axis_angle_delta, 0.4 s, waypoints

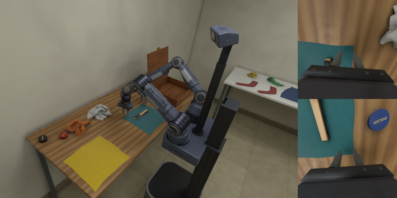R 553 -131 52, 0 0 -100, 100 -1 0, 36. L 555 122 50, -1 0 -100, 100 -1 -1, 35. Base. Camera -204 1045 1006, 43 -72 -55, -82 -57 11

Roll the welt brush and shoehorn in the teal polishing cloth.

right position: 0.2 -0.7 -3.9; rotation: 0.12 -0.61 0.78 0.6
left position: 0.1 -0.4 -3.6; rotation: 0.06 -0.67 -0.74 0.7
base: 0.0 0.0 0.0
